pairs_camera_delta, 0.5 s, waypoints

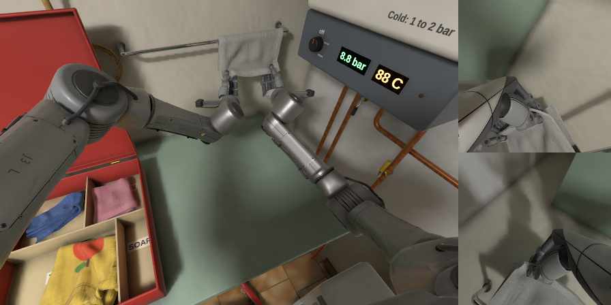R 160 -315 805, -15 -97 21, -9 22 97, 0, tips 17 40 135, 24 53 135, 9 53 136, -11 52 132. L -7 -270 747, 4 -97 25, -3 -25 -97, 0, tips 17 -42 135, 26 -54 136, 2 -52 136, -12 -50 131. Base. Head -12 46. Camera 646, 0 -69 -72

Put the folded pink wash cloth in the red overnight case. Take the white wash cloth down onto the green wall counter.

R: position x=-18 y=+95 z=-108 rotation rx=-20.1 ry=+4.0 rz=-9.5 grip=+1 thumb thumb_x=+4 thumb_y=+34 thumb_z=-16 index index_x=-4 index_y=-18 index_z=-8 middle middle_x=-3 middle_y=-11 middle_z=-6 ring ring_x=+0 ring_y=+0 ring_z=+0 | L: position x=-20 y=+110 z=-106 rotation rx=-19.6 ry=+3.9 rz=-9.5 thumb thumb_x=+4 thumb_y=-33 thumb_z=-15 index index_x=-6 index_y=+19 index_z=-9 middle middle_x=+3 middle_y=+10 middle_z=-5 ring ring_x=+0 ring_y=-1 ring_z=+0 | base forward=+0 left=+0 turn_left=+0.0
